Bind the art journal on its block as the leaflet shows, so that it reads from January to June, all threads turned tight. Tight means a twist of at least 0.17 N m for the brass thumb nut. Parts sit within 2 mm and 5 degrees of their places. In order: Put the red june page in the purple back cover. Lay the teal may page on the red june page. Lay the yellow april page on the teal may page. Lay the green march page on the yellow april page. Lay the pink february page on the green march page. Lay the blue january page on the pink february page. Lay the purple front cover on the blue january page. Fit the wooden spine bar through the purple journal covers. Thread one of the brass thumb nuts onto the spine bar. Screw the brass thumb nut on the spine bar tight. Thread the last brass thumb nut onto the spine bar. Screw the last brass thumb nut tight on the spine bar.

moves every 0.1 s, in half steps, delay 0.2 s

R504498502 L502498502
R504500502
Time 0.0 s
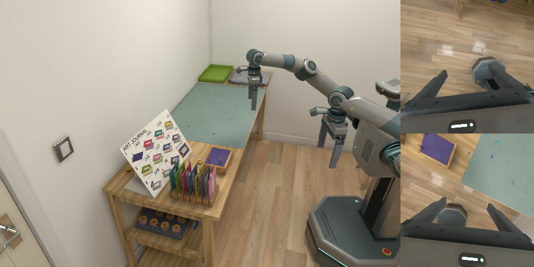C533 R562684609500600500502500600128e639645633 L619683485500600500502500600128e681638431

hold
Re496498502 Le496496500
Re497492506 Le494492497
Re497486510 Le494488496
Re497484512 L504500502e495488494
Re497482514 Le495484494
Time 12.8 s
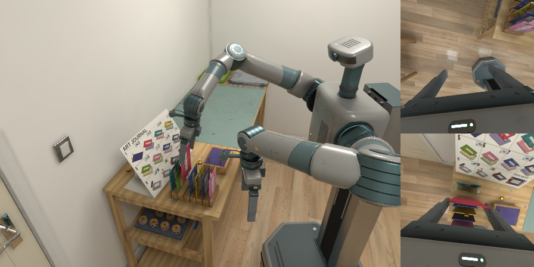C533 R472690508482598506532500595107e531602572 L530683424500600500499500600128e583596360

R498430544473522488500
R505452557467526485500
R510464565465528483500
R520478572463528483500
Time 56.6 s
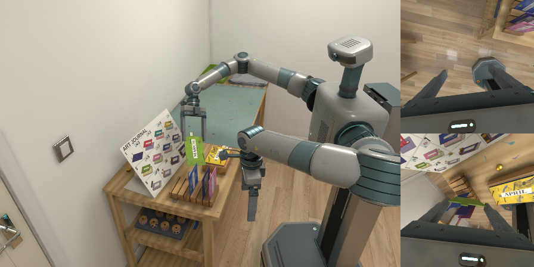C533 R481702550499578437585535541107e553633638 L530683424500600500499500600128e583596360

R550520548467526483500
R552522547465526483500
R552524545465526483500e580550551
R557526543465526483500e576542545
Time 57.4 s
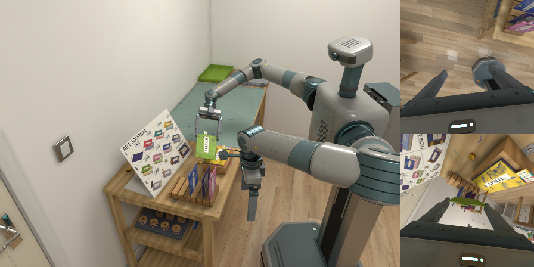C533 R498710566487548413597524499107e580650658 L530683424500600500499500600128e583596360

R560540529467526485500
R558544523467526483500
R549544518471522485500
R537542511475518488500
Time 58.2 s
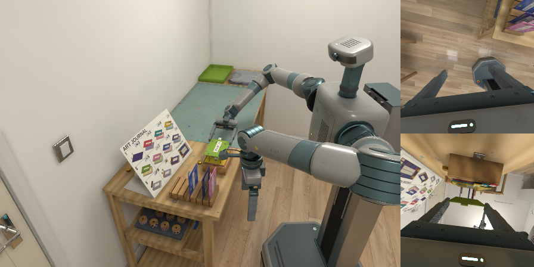C533 R514724575468519407595501467107e600662665 L530683424500600500499500600128e583596360

hold
hold
hold
hold
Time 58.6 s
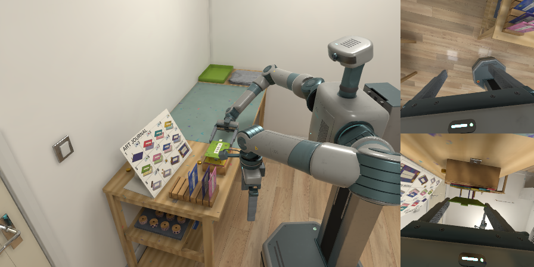C533 R515726575467518407594501466107e600663665 L530683424500600500499500600128e583596360

R500498498
R500498496
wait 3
R504500500
R506500503502500500500
R506504503
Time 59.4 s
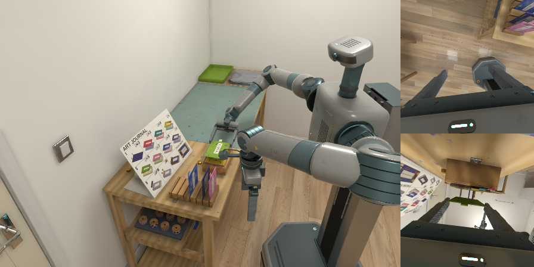C533 R515726575467518407594501467107e600663665 L530683424500600500499500600128e583596360

R504506500
R504510498
R502512498
R502514500
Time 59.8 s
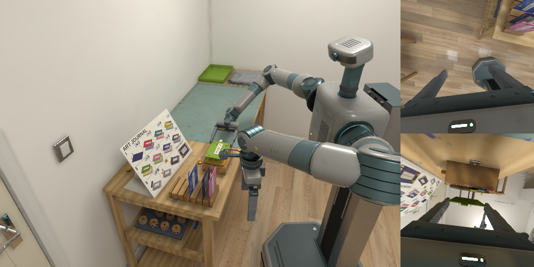C533 R515727575467519408594501467107e600663665 L530683424500600500499500600128e583596360

R502514500
R502520500504500500500
R500526498506500499500
R500524498508500499500
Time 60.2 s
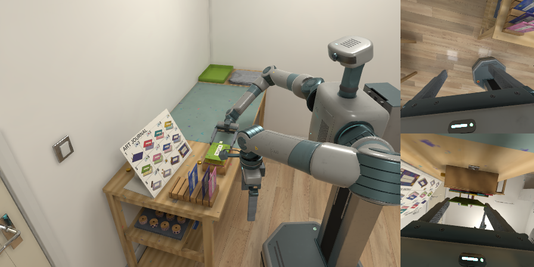C533 R515730575467519408594501467107e600664664 L530683424500600500499500600128e583596360

hold
R502504498
hold
hold
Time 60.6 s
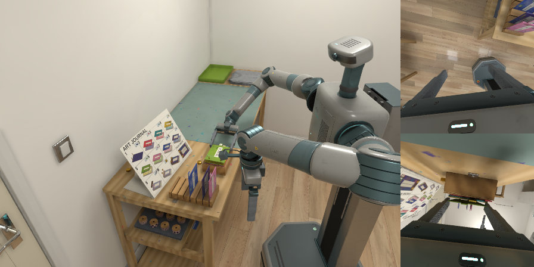C533 R515733575467523408594502467107e599665664 L529683424500600500499500600128e583596360

hold
hold
R500498500506500497500
R500498500514500495521
hold
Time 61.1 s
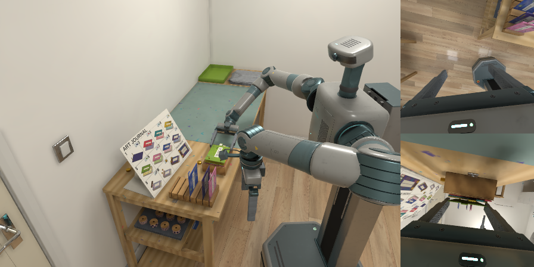C533 R515733575467523408594502467107e599665664 L530683424500600500499500600128e583596360

hold
hold
R502496498502500500500
R503480492506496501500
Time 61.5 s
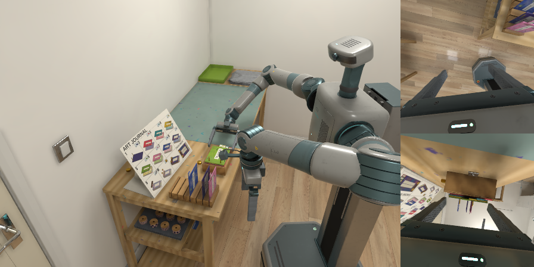C533 R515733575468529410594502467128e599663664 L530683424500600500499500600128e583596360

R503460486512492503500e498470504
R502444474519484510500e486462501
R501442460527476514500
R500446450533472517500
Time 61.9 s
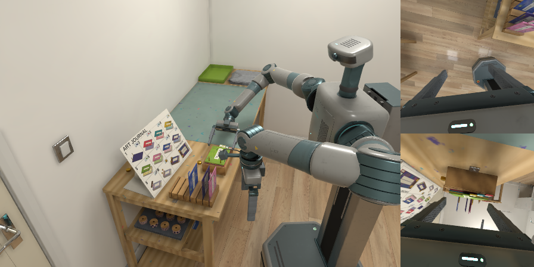C533 R515730574470533410595504469128e599661665 L530683424500600500499500600128e583596360

R497452444535470517500
R497458442535470515500
R497460440535470515500
R497464438535470517500
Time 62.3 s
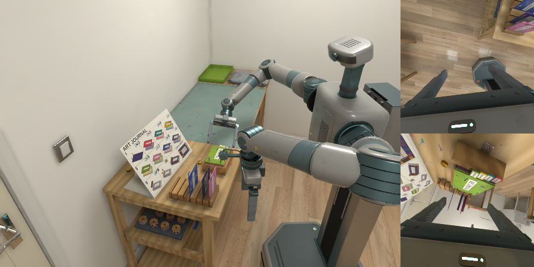C533 R515721565480547414598517487128e595654664 L530683424500600500499500600128e583596360

R495466437535470517500
R496470435535470517500
R494470435535470517500e412432450
R494472435535470517500
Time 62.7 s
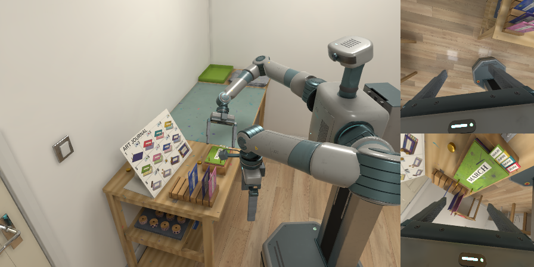C533 R514715555490562422596527509128e584646660 L530683424500600500499500600128e583596360

R494472435535470517500
R494474435535470517500
R492474435535470517500
R492476435535470517500
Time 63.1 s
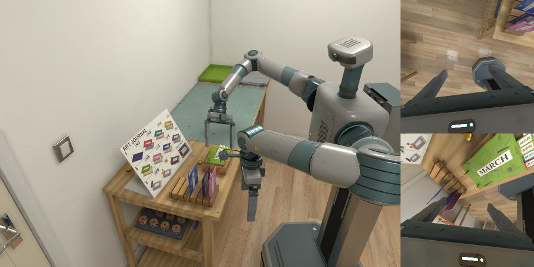C533 R512710544496576435589532532128e569635651 L530683424500600500499500600128e583597360

R492476433535470517500e417420396
R492478433535470517500
R490480433535470517500
R490482435535472517500
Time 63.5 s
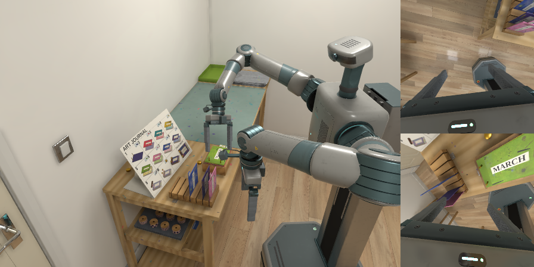C533 R511707532498588452578531554128e555622637 L529683424500600500499500600128e583596360

R488482435535472517500
R488482433535470517500
R488484433535470517500e456444364
R488486433535470517500e464448360
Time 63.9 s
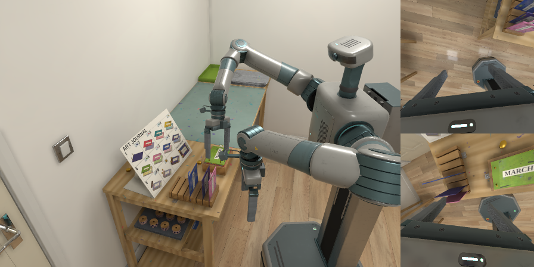C533 R508704521496595471565525572128e543609617 L530683424500600500499500600128e583596360

R488488433533470517500e470456359
R488492433535470517500
R486496435533472517500
R487504443529474515500
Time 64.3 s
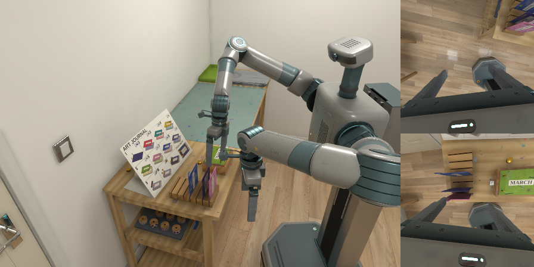C533 R506702509490599489548514587128e537600593 L530683424500600500499500600128e583596360

R490510455523480512500
R494514471513486509500
R497514486
R500510496502498502500
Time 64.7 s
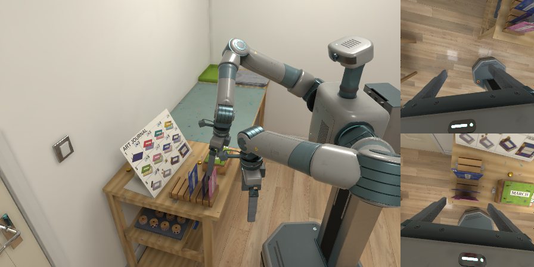C533 R503703499483598505534502594128e534597571 L530683423500600500499500600128e583596360

hold
hold
hold
hold
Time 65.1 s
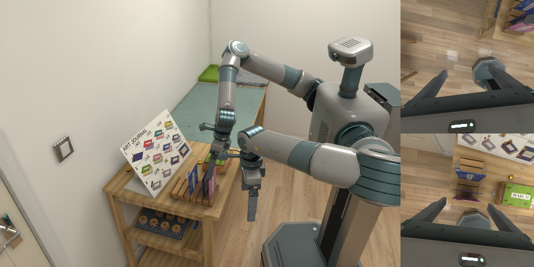C533 R503705498481598506532500595128e533597567 L530683424500600500499500600128e583596360

hold
R502498504
hold
hold
hold
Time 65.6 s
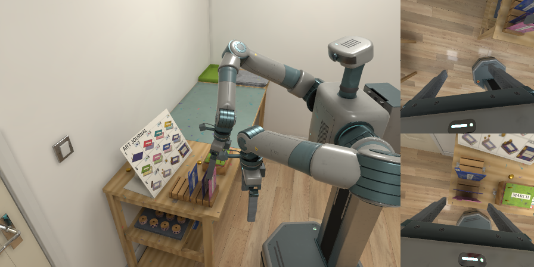C533 R503705498481598506533500595128e533597567 L530683424500600500499500600128e583596360

R502518504
R502538504
R502556504e485532487
R500558502
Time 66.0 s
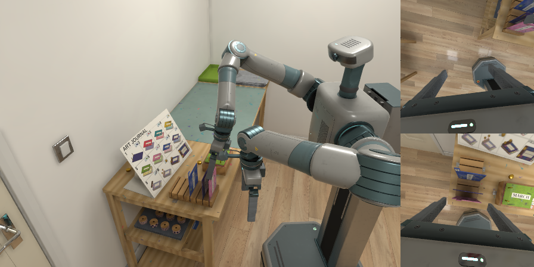C533 R503706498481598506533500595128e533598567 L530683424500600500499500600128e583596360

R502556502
R502550500
R502532502
R502516502
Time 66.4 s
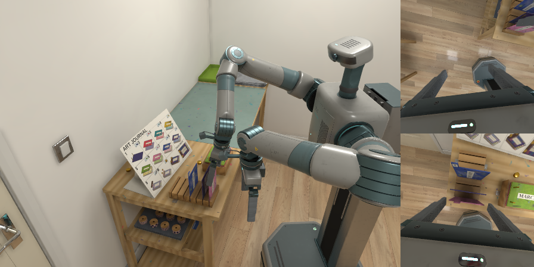C533 R503716498482598506533500595128e530603565 L529683424500600500499500600128e583596360

hold
R502498502500500500467
hold
hold
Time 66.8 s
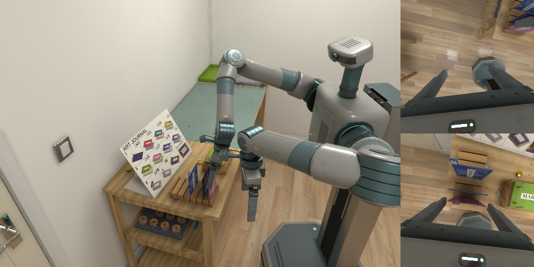C533 R503719498481598506533500595128e529606564 L530683424500600500499500600128e583596360

hold
R502492502
R502466502
R504432502
R504398502e524444520
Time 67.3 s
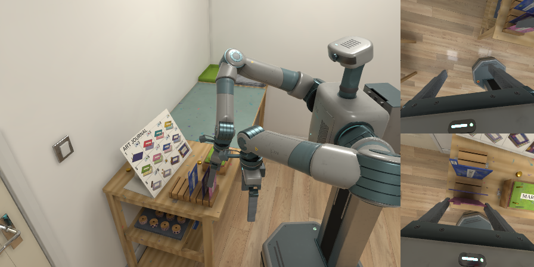C533 R502719498482598506533500595107e529606564 L530683424500600500499500600128e583596360

R504376502e532434523
R504364502e536432523
R504362504e536438525
R501370506496502498500e533448531
